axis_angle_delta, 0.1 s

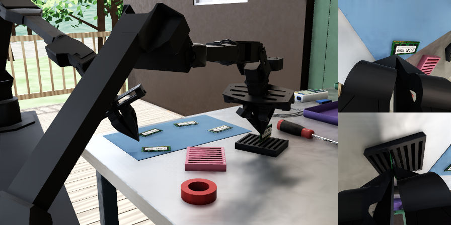R 620 -140 53, 37 20 -90, -48 88 0, 3. L 357 -9 36, 43 -23 -87, 77 -40 49, 0. Camera 101 -770 313, 40 88 -26, 91 -42 -2

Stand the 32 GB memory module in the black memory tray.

right position: 0.0 -0.1 -0.1; rotation: -0.65 -0.46 0.60 0.5; gripper: 0.0
left position: 0.0 0.0 0.0
